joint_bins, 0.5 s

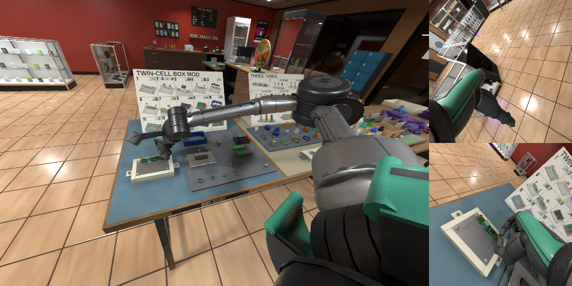R joints 121 58 -120 118 56 -58 75, 535 -195 36, 5 1 -100, 100 -4 5, 0, tips 18 36 105, 19 55 108, 7 45 65, -10 42 59, -21 41 53. L joints 109 68 -61 106 69 -112 58, 477 359 298, 0 0 -100, -85 -53 0, 96, tips 15 12 123, 21 -106 124, 4 -106 125, -13 -107 122, -28 -104 102. Torso joints 233. Base. Head -40 30. Camera 130 -59 400, 59 -56 -59, -64 -76 9

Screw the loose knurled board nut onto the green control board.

128 128 128 128 128 128 128 6 122 126 129 133 133 129 128 128 131 128 127 131 128 127 131 128 128 128 128 128 128 128 255 128 128 128 128 128 128 128 128 128 128 128 128 128 128 128 128 128 128 128 128 128
